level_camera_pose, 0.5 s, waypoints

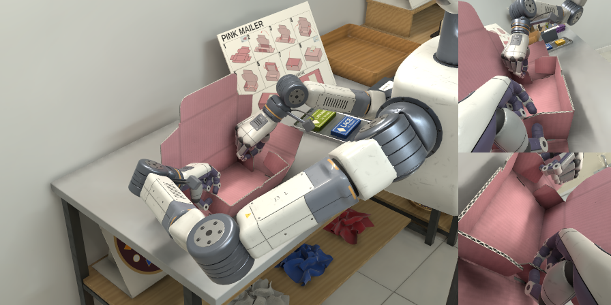R 47 926 1409, -21 95 24, -79 -2 -62, 0, tips 17 37 105, 19 51 107, 7 45 63, -10 43 56, -22 42 51. L -39 907 1207, 43 89 16, -41 35 -85, 9, tips 17 -26 106, 18 -57 108, 6 -44 73, -10 -40 66, -21 -39 60. Base. Camera 967, 0 54 84, 100 0 0
R512731602479595524421498438000t500500500i500500500m500500500r500500500l500500500 L490727552543589516459535415009t500500500i500500500m500500500r500500500l500500500 B500500500

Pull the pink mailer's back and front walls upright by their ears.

R512735603481595523421499438000t503520488i505481486r500499500l501500500 L490728552544589515460534415000t502483494i504517491m500500497r500500497l500500498
